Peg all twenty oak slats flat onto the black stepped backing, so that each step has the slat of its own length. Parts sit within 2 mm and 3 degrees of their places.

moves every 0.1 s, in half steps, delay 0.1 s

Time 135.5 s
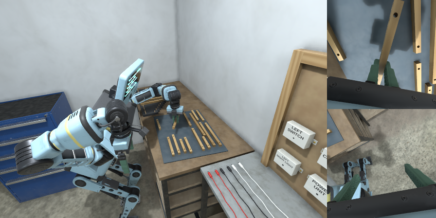C529 R458620367500600500503500400110e387591350 L510673503501600500595499469014e479635571

L444500592501530503500
L444502592501530503500e434508581
L446502592501530503500
L446500592500530500500
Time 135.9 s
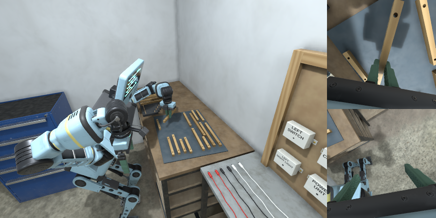C529 R458620367500600500503500400110e387591350 L498673523500600500586500449014e466637590

L445502593500530500500
L446500592502530501500
L448500593502530501500
L450500594502528501500
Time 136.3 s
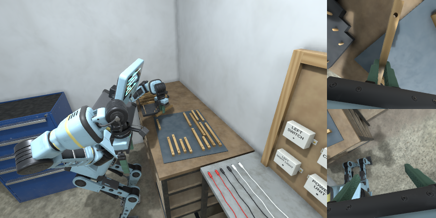C529 R458620367500600500503500400110e387591350 L486673542501600500572499431014e447641605

L450500594501528503500
L451500592501530503500
L449500591502530501500
L448500590500530500500
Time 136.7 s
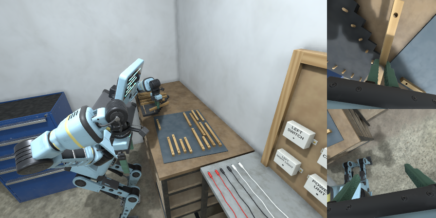C529 R458620367500600500503500400110e387591350 L474673563500600500555500417014e423644615

L443500590500530500500
L441502586502528501500e394514502
L448506571502524501500
L459510552500518500500
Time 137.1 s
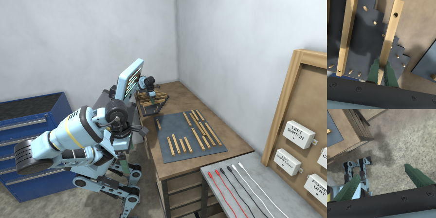C529 R458620367500600500503500400110e387591350 L460674584500600500534500406014e394647616

L474516531500512500500
L488518514502506501500
L497512505502502501500
hold
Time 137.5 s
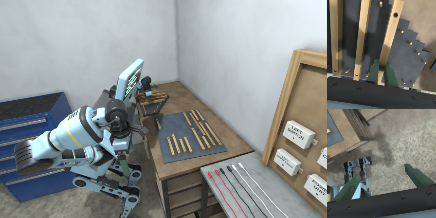C529 R458620367500600500503500400110e387591351 L456677590500600500527500404014e388648615

hold
L500500500
L501506498
L501514498
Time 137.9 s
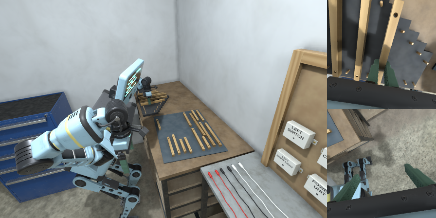C529 R458620367500600500503500400110e387591351 L456678590500600500526500404014e387648615

L501518498
L500518500
L500522500
L501526498
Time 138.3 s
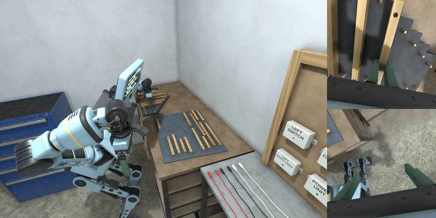C529 R458620367500600500503500400110e387591351 L456682590500600500526500404014e386647614

L501516498
L500506500
L500502500
hold
L500502500500500500510
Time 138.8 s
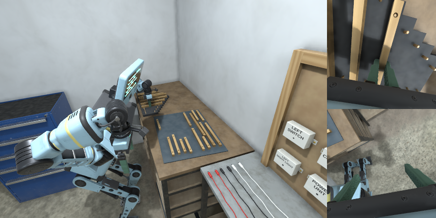C529 R458620367500600500503500400110e387591351 L456684590500600500526500404014e385647614

L500502500500500500507
hold
hold
L500498500
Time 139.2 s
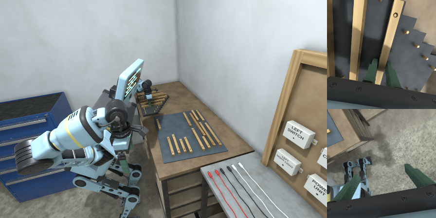C529 R458620367500600500503500400110e387591351 L456684590500600500526500403021e385647614

L500472500
L502446497e523504506
L514448483500508500500
L529464464500516500500
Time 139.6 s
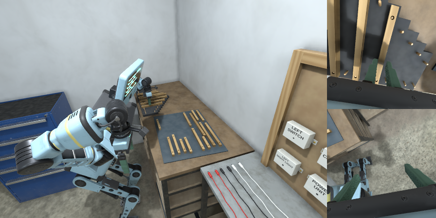C529 R458620367500600500503500400110e387591351 L456677589500600500526500403021e387648615

L548482441500526500500
L561494423500532500500
L565500413500534500500
L565500413500536500500
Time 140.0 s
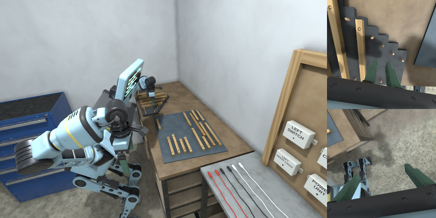C529 R458620367500600500503500400110e387591351 L467673575500600500505500400021e405646617

L563500412500536500500e618488480
L563500412500536500500e614486472
L563500412500536500500e610486464
L563502412498536499500e605490453
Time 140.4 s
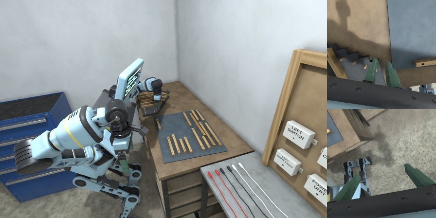C529 R458620367500600500503500400110e387591350 L483673554499600500475500403021e437642610

L565500413498536499500e600492447
L565500413500536500500e598494439
L563500412500536500500e586480435
L566500412499536497500e577472431
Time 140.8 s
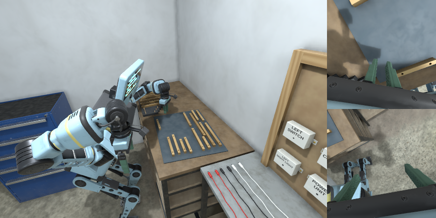C529 R458620367500600500503500400110e387592351 L495674537499600500453500412021e454641601

L565498413499536497500e570476430
L564502415500536500500
L566498415498536499500
L566498412498536499500
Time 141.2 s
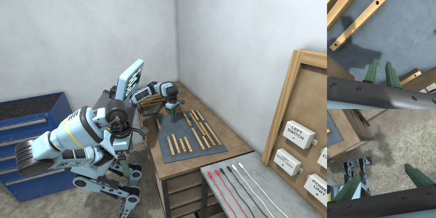C529 R458620367500600500503500400110e387592351 L512673516500600500428500430021e474636580

L565500413498534499500
L565500413498536499500
L565500413501536498500
L565500413501536498500e530490397
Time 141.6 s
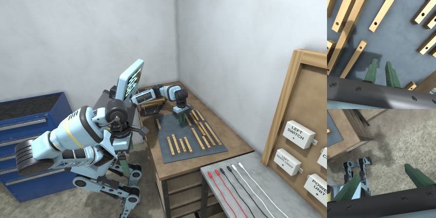C529 R458620367500600500503500400110e387592351 L524673500499600500414499449021e482636565

L566500415498536499500e523486389
Re498496499 L565502416498534499500
L556512427499530497500
L543528445501524498500
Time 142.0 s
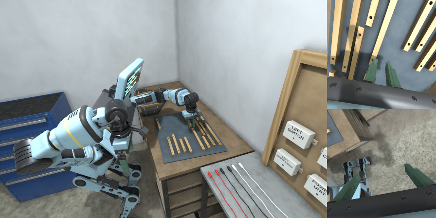C529 R458620367500600500503500400110e387591350 L538674481499600500404499473021e487634540

L531530466498514499500
L516536484498506499500
L508524496
hold
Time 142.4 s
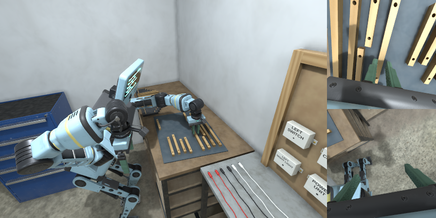C529 R458620367500600500503500400110e387591351 L543681475500600500402500483021e488638527

L500502500
hold
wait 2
L501508498500502500500
L502518497
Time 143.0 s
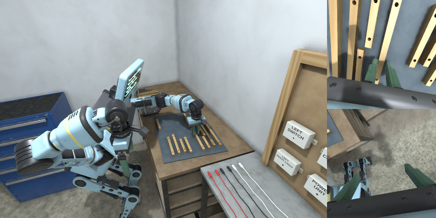C529 R458620367500600500503500400110e387591351 L543681475500600500402500482021e488638527

L501528498e502506501
L500530500
L500520500
hold
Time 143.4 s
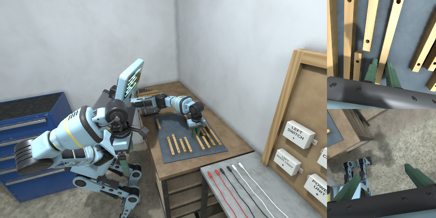C529 R458620367500600500503500400110e387591351 L543687474500600500401500483021e488641527

hold
hold
L500500500500500500479
hold
hold
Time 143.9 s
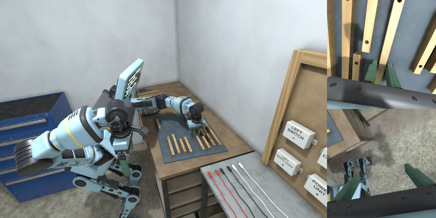C529 R458620367500600500503500400110e387591351 L543687474500600500401500483017e488641527

hold
L500484500
L500456500
L492438512500496500500
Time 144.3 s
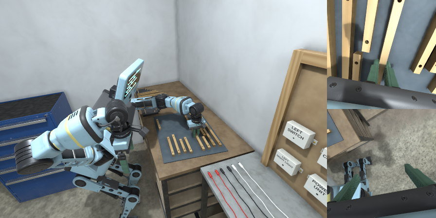C529 R458620367500600500503500400110e387591351 L543686474500600500401500483014e488640527

L478436528500490500500
L463454554500480500500
L447478577500470500500e493492616
Re500500500 L436496592499466502500
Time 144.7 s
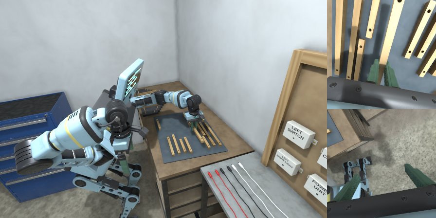C529 R458620367500600500503500400110e387591351 L539674480501600500403501475014e488635536

L431500596499464502500e476508622
L431498593499464502500e469510612
Re503502499 L431506593501464503500
L432502594501464503500e454510602
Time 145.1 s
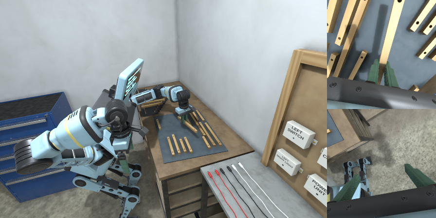C529 R458620367500600500503500400110e387591350 L525673500501600500413501451014e483635562

L433504597501462503500e445508601
L432496594499462502500e438502593
L431500593501464503500e431504589
L434500593502464501500
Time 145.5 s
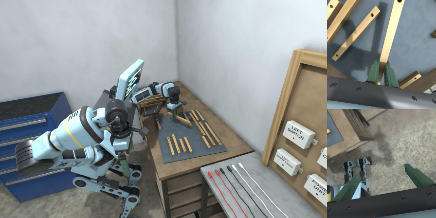C529 R458620367500600500503500400110e387592351 L510673520501600500430500429014e471637584

L434502593501464503500
L434502595499464502500
L434502595500464500500
L434502595502464501500
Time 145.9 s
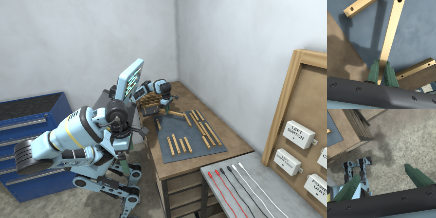C529 R458620367500600500503500400110e387591350 L495673540501600500451500413014e453639601

L437500595501464503500
L439500596499462502500
L439500599500462500500
L440500597502464501500
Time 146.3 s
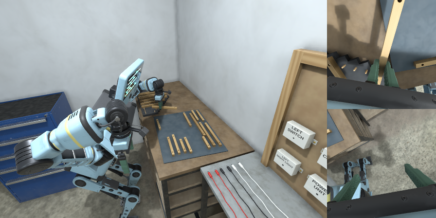C529 R458620367500600500503500400110e387591350 L481673561500600500477500403014e430642613

L439500596502466501500
L436500592500464500500
L430500590500464500500e390520502
L433502580502468501500e405522493
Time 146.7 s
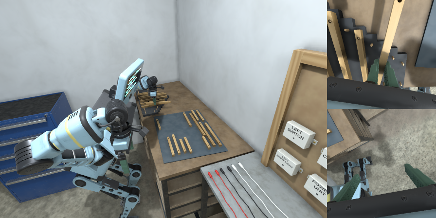C529 R458620367500600500503500400110e387591350 L468673582500600500504500400014e404646617

L442508562500472500500e414512487
L458514544500480500500e434498486
L476518525502490501500e458494490
L490514510502496501500e479494495
